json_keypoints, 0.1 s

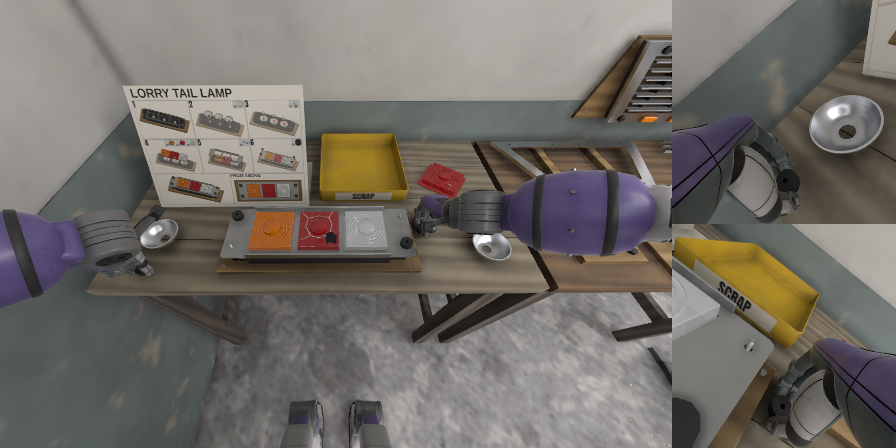R 471 -226 -4, 0 0 -100, 100 6 0, 19, tips 16 29 124, 23 63 125, 7 61 125, -10 43 56. L 344 439 12, -1 0 -100, -25 -97 1, 19, tips 15 -30 123, 24 -64 125, 6 -63 124, -10 -43 56. Base. Head 0 54. Camera 113 0 511, 58 0 -81, 0 -100 0
{"right": {"points": [470.6, -226.5, 115.6, 451.8, -227.4, -4.4, 490.3, -225.2, -4.3], "thumb": [15.9, 28.5, 124.1], "index": [23.5, 62.7, 125.2], "middle": [6.5, 61.4, 124.8], "ring": [-10.0, 43.3, 55.6]}, "left": {"points": [345.0, 439.8, 131.8, 339.3, 420.6, 11.9, 349.0, 458.0, 11.6], "thumb": [15.4, -29.8, 123.5], "index": [23.6, -64.2, 125.2], "middle": [6.2, -62.6, 124.3], "ring": [-10.1, -42.8, 55.7]}, "base": [0.0, 0.0, 0.000], "head": [-0.001, 0.948]}

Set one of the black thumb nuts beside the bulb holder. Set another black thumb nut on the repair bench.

{"right": {"points": [470.1, -227.0, 114.5, 458.8, -227.4, -5.5, 482.0, -226.1, -5.4], "thumb": [16.3, 49.4, 117.2], "index": [21.6, 50.8, 121.3], "middle": [6.2, 52.9, 121.5], "ring": [-10.0, 43.4, 55.6]}, "left": {"points": [344.9, 438.9, 119.6, 341.5, 427.2, -0.3, 347.4, 449.9, -0.4], "thumb": [18.3, -48.1, 117.1], "index": [22.0, -50.5, 120.8], "middle": [6.1, -58.8, 123.0], "ring": [-10.1, -42.4, 55.9]}, "base": [0.1, -0.1, 0.000], "head": [-0.001, 0.946]}
